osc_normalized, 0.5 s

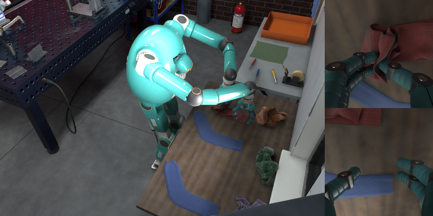R 562 -135 888, 1 0 -100, 100 -2 1, 56, tips 0 -37 145, 12 35 146, -12 36 146. L 413 -7 853, -9 2 -100, 93 -37 -9, 0, tips 0 7 142, 12 -9 145, -12 -9 145. Base. Camera 650 -1306 2078, -33 64 -70, 91 42 -4

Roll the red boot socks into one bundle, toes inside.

[0.000, 0.000, 0.000, 0.000, 0.000, 0.000, 0.12, 0.000, 0.000, 0.000, 0.000, 0.000, 0.000, 0.000, 0.000, 0.000, 0.161, -0.055, -0.066, 0.029, 0.087, 0.302, 1.00, 0.000, 0.000, 0.000, 0.000, 0.000, 0.000, 0.000, 0.000, 0.000, 0.000, 0.000, 0.000]
